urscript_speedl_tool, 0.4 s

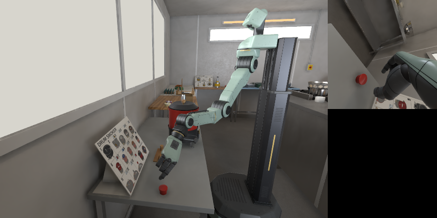R -7 479 678, -48 88 7, -15 0 -99, 35, tips 20 19 149, 20 93 150, 8 52 89, -13 48 80. Base. Camera 597, 0 25 97, 100 0 0

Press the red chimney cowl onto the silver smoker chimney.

speedl(in_tool([0.040, 0.000, 0.073, 0.00, 0.00, 0.00]), a=5)
rq_move(178)
set_thumb([0.000, 0.000, 0.000])
set_index([0.000, 0.000, 0.000])
set_middle([0.000, 0.000, 0.000])
set_ring([0.000, 0.000, 0.000])
set_base([0.000, 0.000, 0.000])
